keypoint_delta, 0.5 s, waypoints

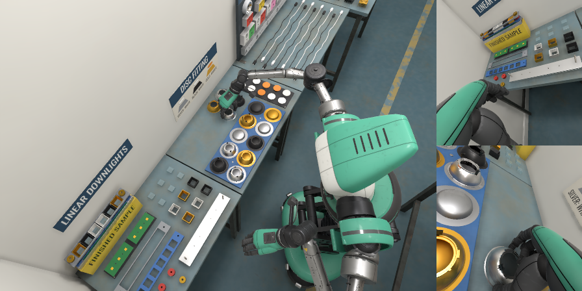R -33 1303 935, 1 100 0, -81 1 -58, 42, tips 15 7 125, 15 84 126, 6 43 72, -10 40 64, -21 39 57. L 80 1081 229, 0 100 0, 100 0 -2, 96, tips 15 12 123, 21 -106 124, 4 -106 125, -13 -107 122, -28 -104 102. Base. Camera 1318, -6 87 49, 100 7 0

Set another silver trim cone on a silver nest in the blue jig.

R508445475491499482508499518t500512499i501489499m500500495r500500496l501500497 L500500500 B500500500
